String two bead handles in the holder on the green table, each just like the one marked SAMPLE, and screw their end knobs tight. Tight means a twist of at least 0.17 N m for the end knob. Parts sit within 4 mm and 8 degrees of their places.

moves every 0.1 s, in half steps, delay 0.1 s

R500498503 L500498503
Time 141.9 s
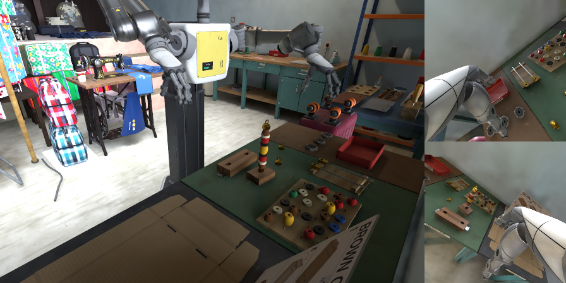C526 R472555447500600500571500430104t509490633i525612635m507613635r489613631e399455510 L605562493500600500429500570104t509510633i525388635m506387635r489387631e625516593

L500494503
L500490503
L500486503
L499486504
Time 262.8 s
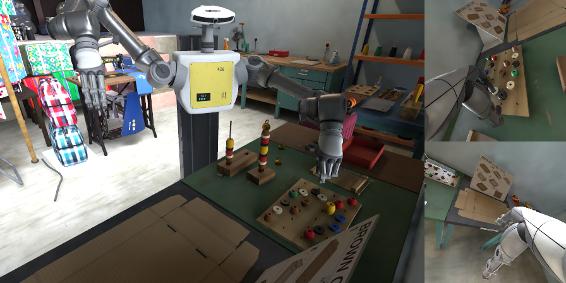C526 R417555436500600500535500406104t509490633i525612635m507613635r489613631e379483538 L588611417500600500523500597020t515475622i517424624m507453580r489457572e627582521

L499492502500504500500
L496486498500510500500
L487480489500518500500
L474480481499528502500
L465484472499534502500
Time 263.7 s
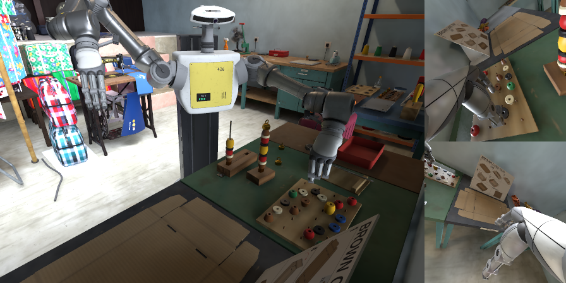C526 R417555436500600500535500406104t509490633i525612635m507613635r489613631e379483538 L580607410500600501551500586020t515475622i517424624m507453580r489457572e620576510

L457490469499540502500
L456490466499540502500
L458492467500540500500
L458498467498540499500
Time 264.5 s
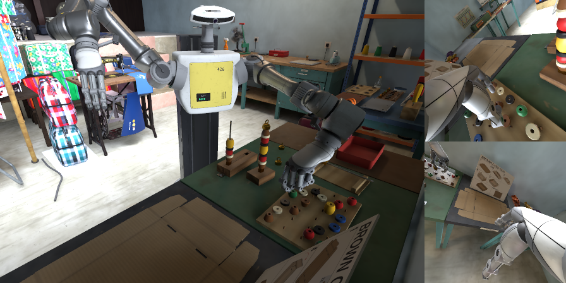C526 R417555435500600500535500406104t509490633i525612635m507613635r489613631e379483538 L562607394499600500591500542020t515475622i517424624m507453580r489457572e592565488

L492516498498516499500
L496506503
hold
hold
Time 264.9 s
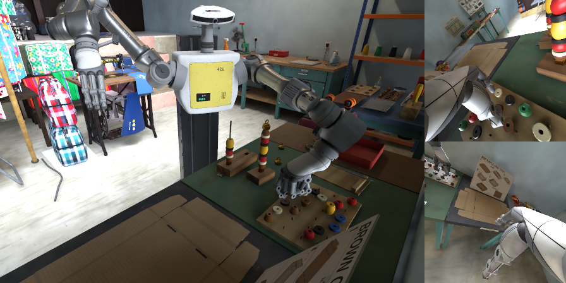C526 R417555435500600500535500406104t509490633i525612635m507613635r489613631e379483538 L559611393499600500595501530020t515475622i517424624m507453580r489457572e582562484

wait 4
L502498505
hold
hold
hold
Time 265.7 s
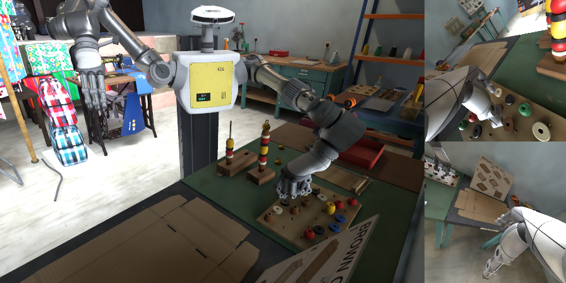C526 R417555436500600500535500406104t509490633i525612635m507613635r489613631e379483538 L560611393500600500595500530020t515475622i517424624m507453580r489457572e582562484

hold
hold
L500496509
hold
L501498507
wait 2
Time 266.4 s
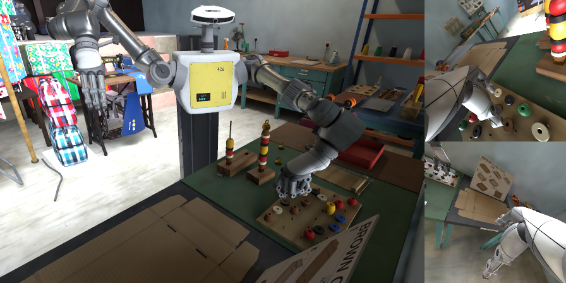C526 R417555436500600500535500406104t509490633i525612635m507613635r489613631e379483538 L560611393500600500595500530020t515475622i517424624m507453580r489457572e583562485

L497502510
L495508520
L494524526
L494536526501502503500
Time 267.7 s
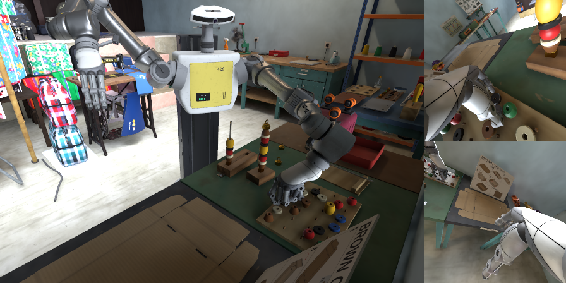C526 R417555436500600500535500406104t509490633i525612635m507613635r489613631e379483538 L558621398499600500596501529020t516475622i517423623m507453580r489457572e589573488

Lt500499500i500501500
Lt501495500i501504500
hold
hold
Lt501496501i500504501
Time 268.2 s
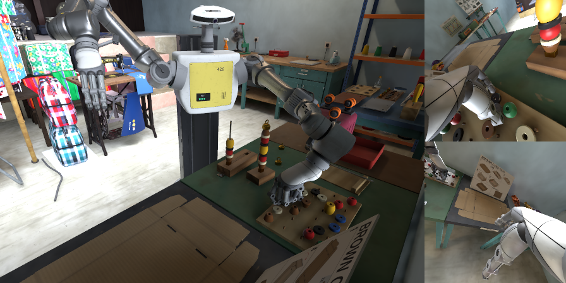C526 R417555436500600500535500406104t509490633i525612635m507613635r489613631e379483538 L558622398499600500596501529016t516472622i518426623m507453580r489457572e589573488

Lt501496501
Li500504501
Lt500499500i500501500
L503504504t500499499m500500498r500500498
L503492504t500497499i500503499m500500497r500500497
L503480504m500500497r500500497e504482500
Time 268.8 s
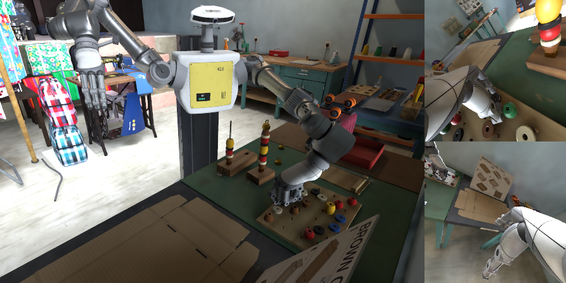C526 R417555436500600500535500406104t509490633i525612635m507613635r489613631e379483538 L558621398499600500596501529012t516469622i518428623m507453580r489457571e589573488

L501472503m500500497r500499497e503480499
L502472505
L507478512
L515482520
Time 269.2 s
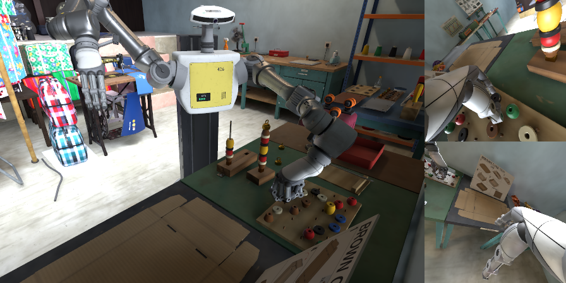C526 R417555436500600500535500406104t509490633i525612635m507613635r489613631e379483538 L558617398499600500596501529012t517468622i518428623m507453576r489456567e591570489

L526488530
L534490536
L532496535
L525500527
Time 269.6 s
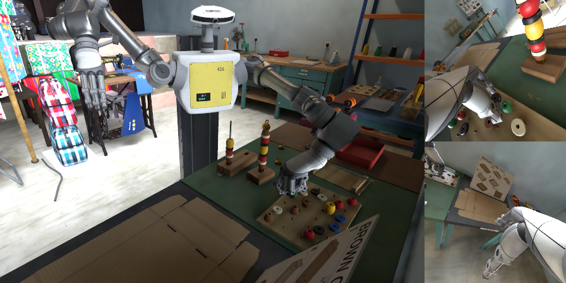C526 R417555436500600500535500406104t509490633i525612635m507613635r489613631e379483538 L563615403499600500596501529012t517468622i518428623m507453576r489456567e599572493

L514506518
L505508507
L501510503
L501508503
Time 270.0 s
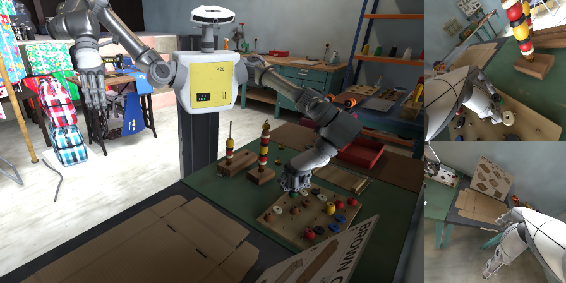C526 R417555436500600500535500406104t509490633i525612635m507613635r489613631e379483538 L566616406499600500596501529012t517468622i518428623m507453576r489456567e603574496

L501506503
hold
hold
hold
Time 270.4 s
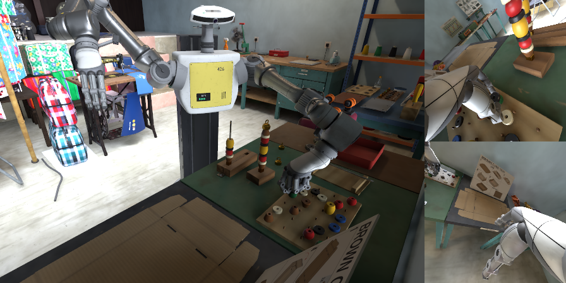C526 R417555436500600500535500406104t509490633i525612635m507613635r489613631e379483538 L566617406499600500596501529012t517468622i518428623m507453576r489456567e603575496

hold
hold
hold
L502500501
hold
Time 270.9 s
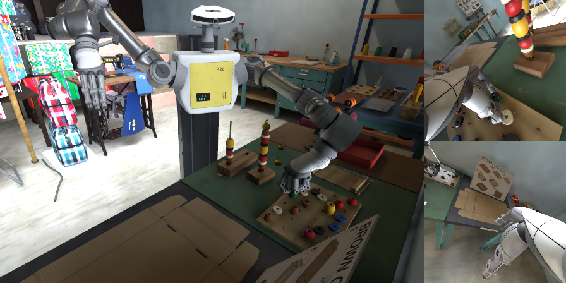C526 R417555436500600500535500406104t509490633i525612635m507613635r489613631e379483538 L566617406499600500596501529011t517468622i518428623m507453576r489456567e603575496

hold
hold
L501482503
L499464502
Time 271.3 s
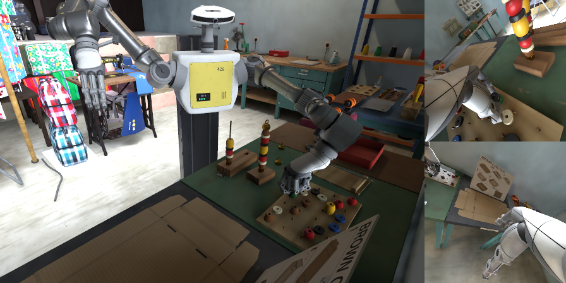C526 R417555436500600500535500406104t509490633i525612635m507613635r489613631e379483538 L566617406499600500596501529011t517468622i518428623m507453576r489456567e602575496

L489442499498502499500
L478428496
L456420490500504500500
L436420485e456444466
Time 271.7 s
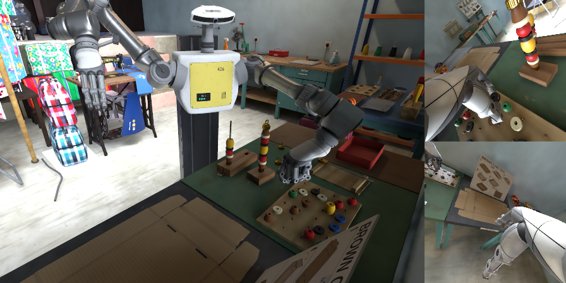C526 R417555436500600500535500406104t509490633i525612635m507613635r489613631e379483538 L564607405499600500596501529012t517468622i518428623m507453576r489456567e602570494

L419426488500506500500
L414432494
L412434507500504500500
L416434518500504500500t499498500m500500499
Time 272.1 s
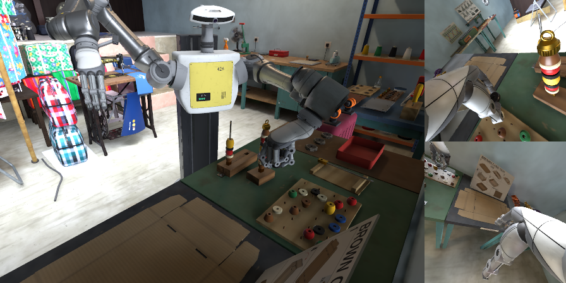C526 R416555435500600500535500406104t509490633i525612635m507613635r489613631e379483538 L548592402499600500597501525012t517468622i518428623m507453576r489456567e593560488

L419436535500506500500
L423436550
L434440564500504500500
L446444576500506500500e523486511
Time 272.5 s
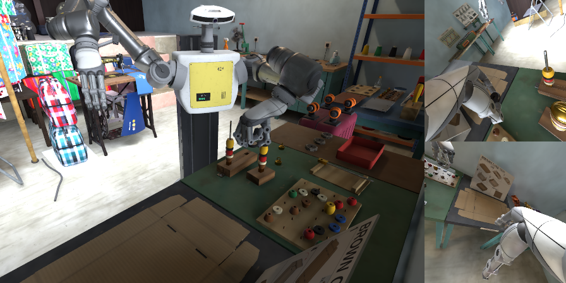C526 R417555436500600500535500406104t509490633i525612635m507613635r489613631e379483538 L531579408500600500597500522012t516469623i518428623m507453575r489456567e590555486

L457452590
L467462597501504503500
L477480595501504503500
L485498586502506501500
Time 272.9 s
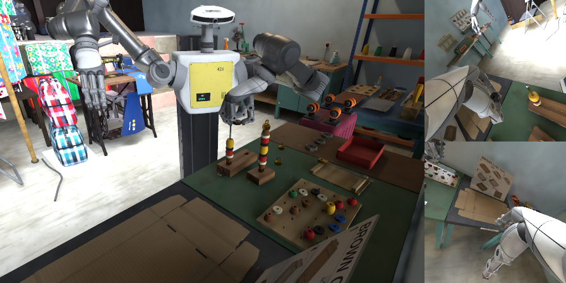C526 R417555436500600500535500406104t509490633i525612635m507613635r489613631e379483538 L521569427500600499598500519012t516469623i518428623m507453575r489456567e596554489

L492510563t499497499
L498514537
L499510517
L501504507t499497499
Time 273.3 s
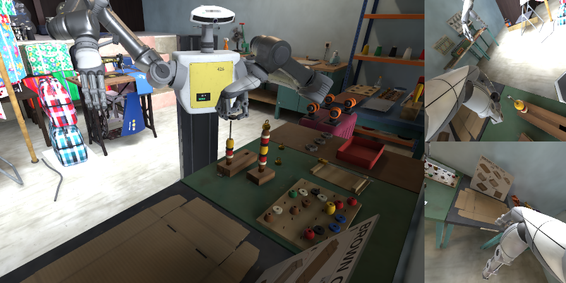C526 R417555436500600500535500406104t509490633i525612635m507613635r489613631e379483538 L519571438500600499599500517012t516469622i518428623m507453575r489456567e602557493

Lt499498499
L503498504502500501500t499498499
Lt499498499
L501498503t499497499
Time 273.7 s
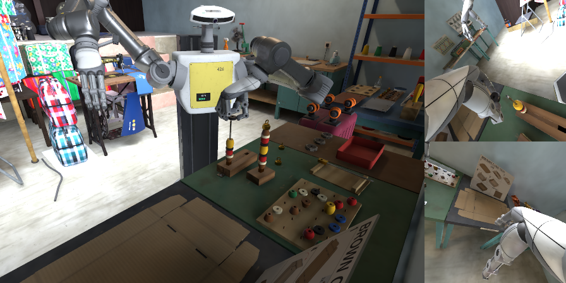C526 R417555436500600500535500406104t509490633i525612635m507613635r489613631e379483538 L519571439500600500599500517012t516469622i518428623m507453575r489456567e602557493

Lt499497500
Lt499497500
L500498504t499498500
L501498512t499498499
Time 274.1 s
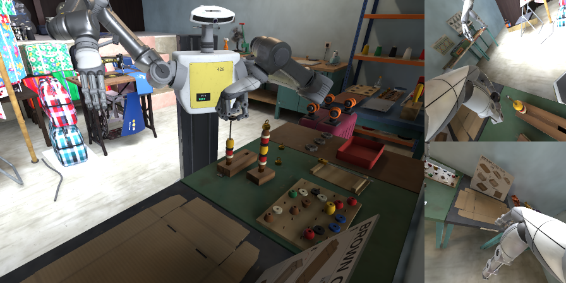C526 R417555436500600500535500406104t509490633i525612635m507613635r489613631e379483538 L519571439500600501599500517012t516469622i518428623m507453575r489456567e602557493

L499500520t499497499
L499504530t499497499
L498508532t499497499
L500512522t499498499
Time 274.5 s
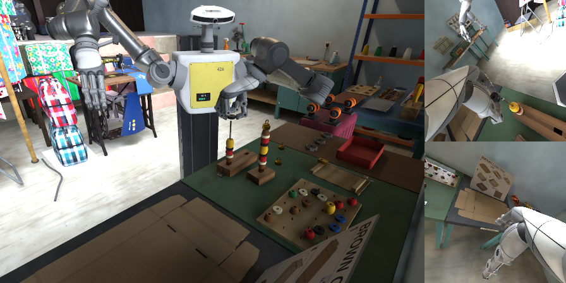C526 R417555436500600500535500406104t509490633i525612635m507613635r489613631e379483538 L518572442500600500599500517012t516469622i518428623m507453575r489456567e604558494

L499512511t499498499
L500508504t499498500
Lt499497500
Lt499497500
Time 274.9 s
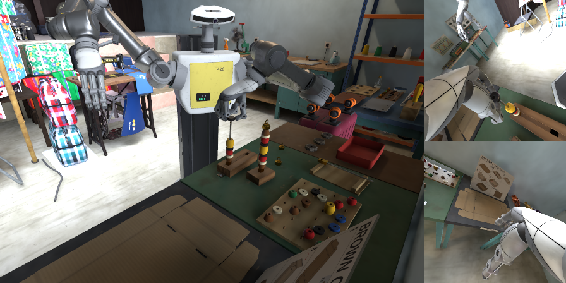C526 R417555435500600500535500406104t509490633i525612635m507613635r489613631e379483538 L518574444500600501599500517012t516469622i518428623m507453575r489456567e605560495

Lt499497499
Lt499497499
Lt499498499
Lt499498499
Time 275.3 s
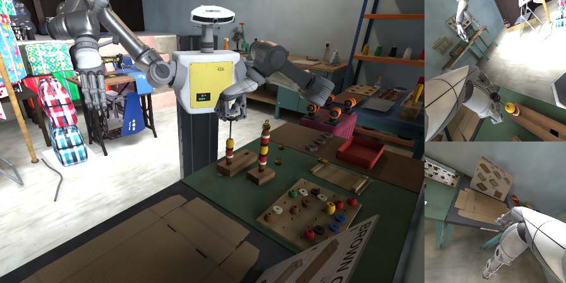C526 R417555436500600500535500406104t509490633i525612635m507613635r489613631e379483538 L518574444500600501599500517012t517469622i518428623m507453575r489456567e605560495

L501500503t499498499
L502502501t499497499
L502504501t499497500
L501508503t499497500
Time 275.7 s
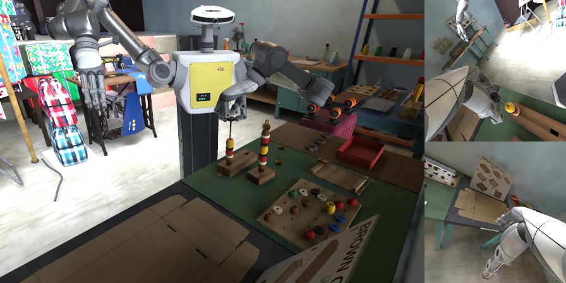C526 R417555436500600500535500406104t509490633i525612635m507613635r489613631e379483538 L518575444500600501599500517012t517469622i518428623m507453575r489456567e605561495

L500514504t499497500
L503520504502500501500t499497499
L502524501513500502500t499498499
L502526501522500504500t499498499
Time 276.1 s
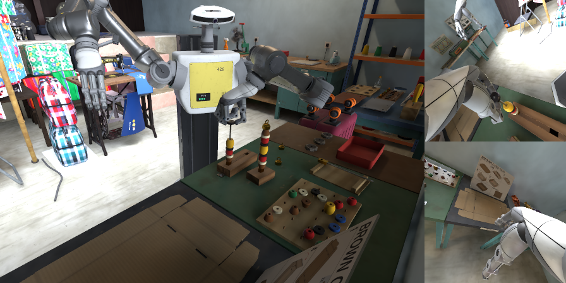C526 R417555436500600500535500406104t509490633i525612635m507613635r489613631e379483538 L518578444500600502599500517012t516469622i518428623m507453575r489456567e605563495

L500528500529500505500t499498499
L503532499531500506500t499497499
L503540499531500506500t499497499
L503544499529500505500t499497500
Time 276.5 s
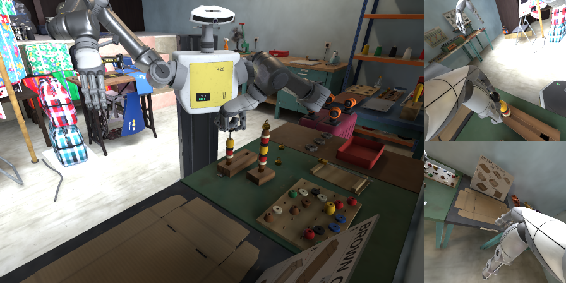C526 R417555435500600500535500406104t509490633i525612635m507613635r489613631e379483538 L518585445496597523599500517012t517469622i518428623m507453575r489456567e602566494

L502536501521500503500t499498500
L501524503513500502500t499498500
L501512503506500501500t499497499
Lt499497499
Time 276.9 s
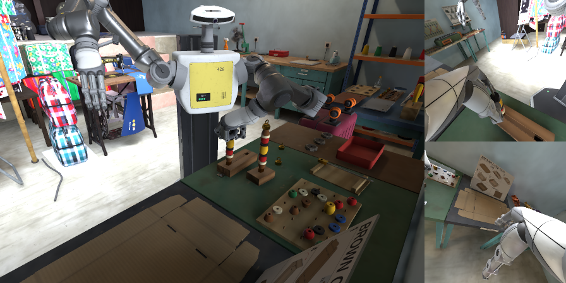C526 R417555435500600500535500406104t509490633i525612635m507613635r489613631e379483538 L518591445494593536599500517012t516469622i518428623m507453575r489456567e599571493

L501498503t499497499
Lt499498499
Lt499498500
Lt500499500i500501500
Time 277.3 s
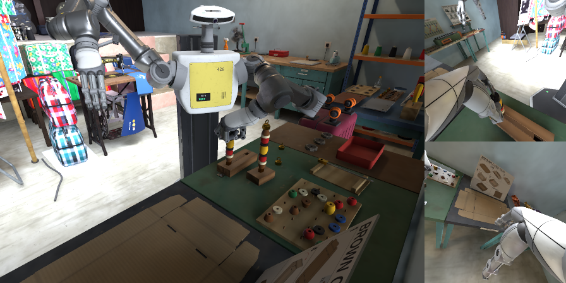C526 R417555436500600500535500406104t509490633i525612635m507613635r489613631e379483538 L518592445494593536599500517012t517469622i518428623m507453575r489456567e599571493

Lt500501500i500499500
hold
Lt500501500i500499500
Lt500501500i500499500
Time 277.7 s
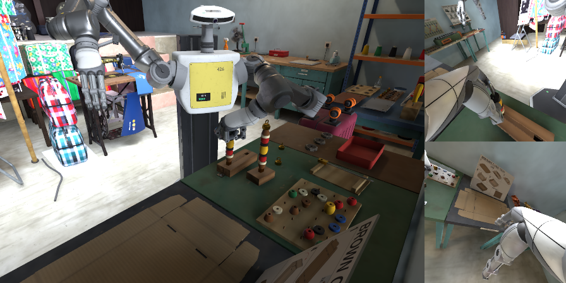C526 R417555436500600500535500406104t509490633i525612635m507613635r489613631e379483538 L518592445494593536599500517014t516470622i518427623m507453575r489456567e599571493

Lt500503500i500497500
Lt499506500i499495500m500500502r500500501
Li499496500m500500503r500501503
Lm500500504
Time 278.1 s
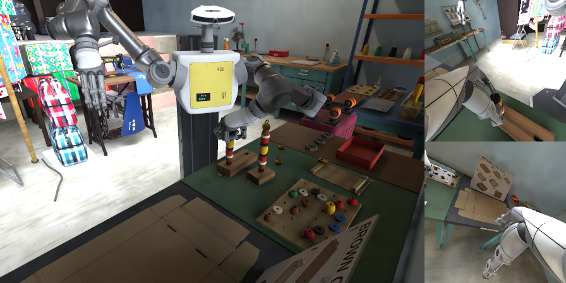C526 R417555436500600500535500406104t509490633i525612635m507613635r489613631e379483538 L518592445494593536599500517019t516474622i517423624m507453576r489456568e599571493

L502498501r500501503
L503498490m500500502
L505498480
L507496468500498500500
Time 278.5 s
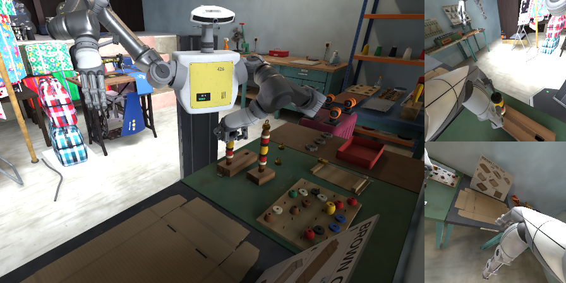C526 R417555436500600500535500406104t509490633i525612635m507613635r489613631e379483538 L518592443494593536599500517022t515476622i517422624m507453579r489457571e598571492

L511492459500494500500
L521486446498488499500
L535484437496480498500
L553488426495472497500e497468492
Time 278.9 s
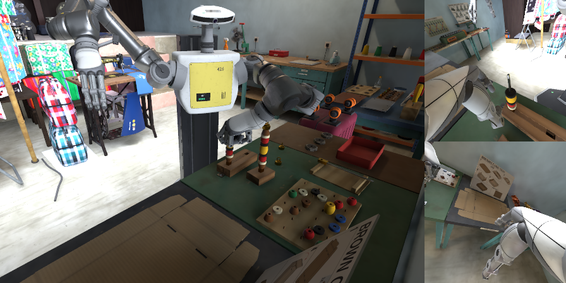C526 R417555435500600500535500406104t509490633i525612635m507613635r489613631e379483538 L520590435493593536598500521022t515476622i517422624m507453580r489457571e595568490

L566494418495468497500
L576502419495466496500
L580506425495466496500
L588508431494466495500
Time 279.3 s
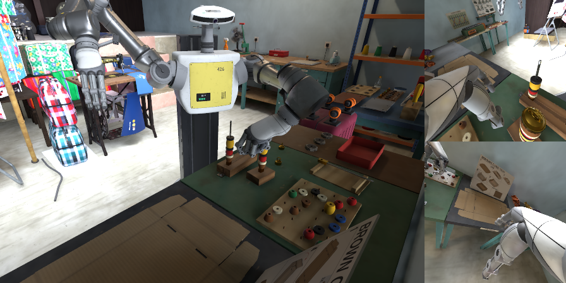C526 R417555436500600500535500406104t509490633i525612635m507613635r489613631e379483538 L535590416487594532590498543022t515476622i517422624m507453580r489457571e594562489

L595510437494466495500
L599512445494466495500
L602512453495466497500
L607514462495466497500
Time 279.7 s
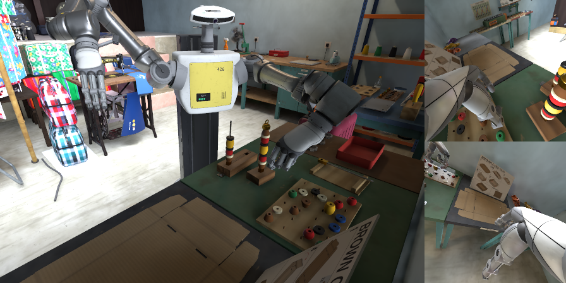C526 R417555436500600500535500406104t509490633i525612635m507613635r489613631e379483538 L553592403482595526577497564022t515476622i517422624m507453580r489457571e595560489

L609516468494468495500
L611516477494468495500e530494516
L612516485495466496500
L614518494495466496500
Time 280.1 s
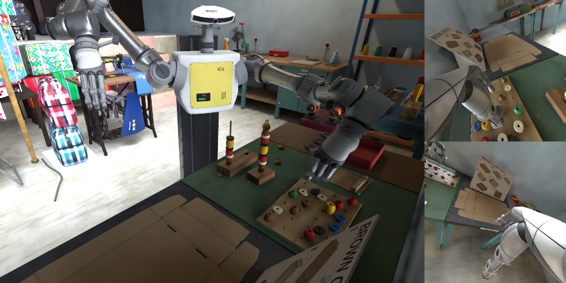C526 R417555435500600500535500406104t509490633i525612635m507613635r489613631e379483538 L575596396479596519561498580022t515476622i517422624m507453580r489457571e600559491

L612522502495466496500
L613526510495466496500
L608530514495468496500
L592536515495470496500
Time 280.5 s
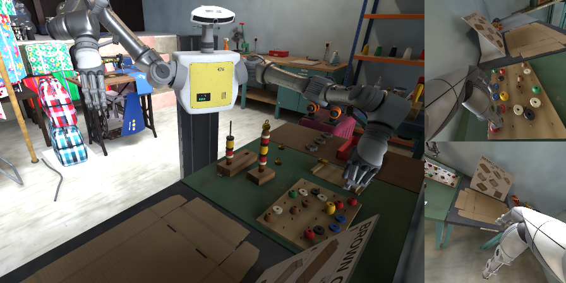C526 R417555436500600500535500406104t509490633i525612635m507613635r489613631e379484538 L598601396478597511540498592022t515476622i517422624m507453580r489457571e609561498

L576542512496474498500
L549538508496480498500
L527528504498488499500
L508514502
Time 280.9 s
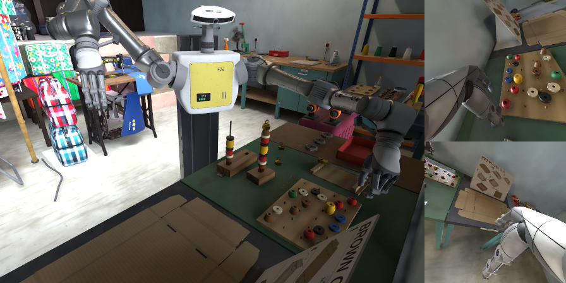C526 R417555436500600500535500406104t509490633i525612635m507613635r489613631e379484538 L612609397478597505524500597022t515476622i517422624m507453580r489457571e616567504

L501502503498498499500
L498498504
hold
hold
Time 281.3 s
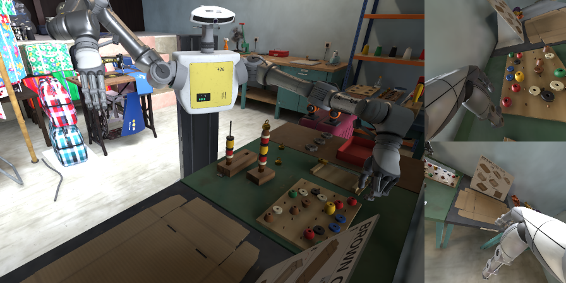C526 R417555436500600500535500406104t509490633i525612635m507613635r489613631e379484538 L613610397478598505522500598022t515476622i517422624m507453580r489457571e617568505

hold
L494502504e499496497
L486506507
L478518509502500501500
L475532510
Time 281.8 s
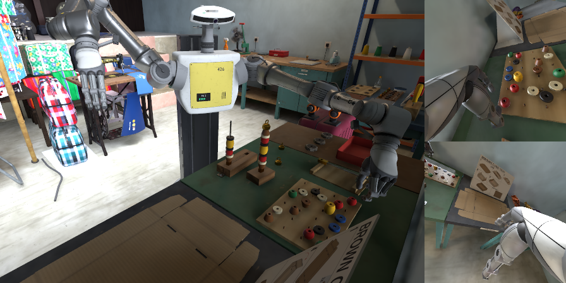C526 R417555436500600500535500406104t509490633i525612635m507613635r489613631e379483538 L611611398478598505522500598022t515476622i517422624m507453580r489457571e618568506

L483536507
L494532504
L498526504
L501518503
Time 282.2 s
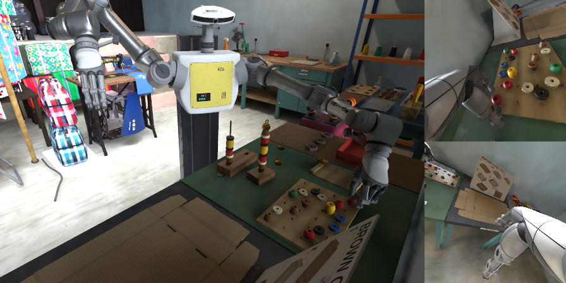C526 R417555436500600500535500406104t509490633i525612635m507613635r489613631e379483538 L608619398478597506522499598022t515476622i517422624m507453580r489457571e618573507

L501508503
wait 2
Lt500498500i500502500
Lt501495500i501505500
hold
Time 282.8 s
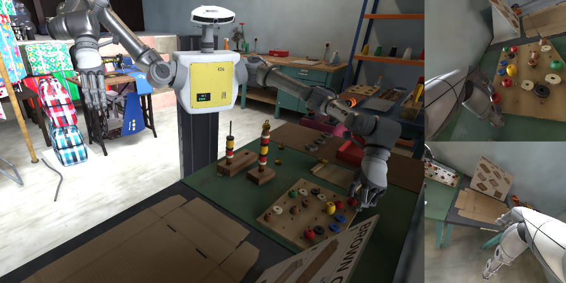C526 R417555436500600500535500406104t509490633i525612635m507613635r489613631e379483538 L608621398478597505522500597022t515476622i517422624m507453580r489457571e617574507

Lt501495500i501505500
Lt501495500i501505500
Lt501495500i500505500
Lt501495500i500505500
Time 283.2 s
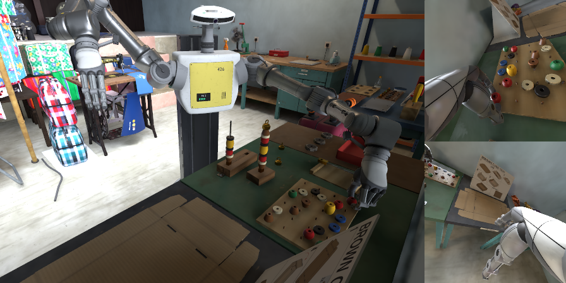C526 R417555436500600500535500406104t509490633i525612635m507613635r489613631e379483538 L608621398478597505522500597013t516470622i518428624m507453580r489457571e617574507

Lt500498499i500502499
Lt500495498i501505497m500500497r500499498
Lt500494498i501507497r500500497
Lt500494498m500500496r500500497
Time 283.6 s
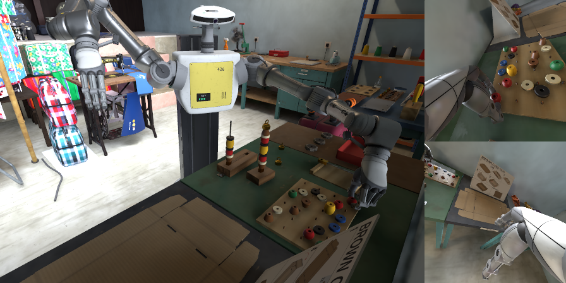C526 R417555436500600500535500406104t509490633i525612635m507613635r489613631e379483538 L608621398478597505522500597011t516469622i518430624m507453579r489457571e617574507

L499486502t500493498m500500497r500500497
L498470504t500493498m500500497r500500497
L498454504500502500500t500493498m500500497r500500497
L495444506500506500500t500493499m500500497r500500497
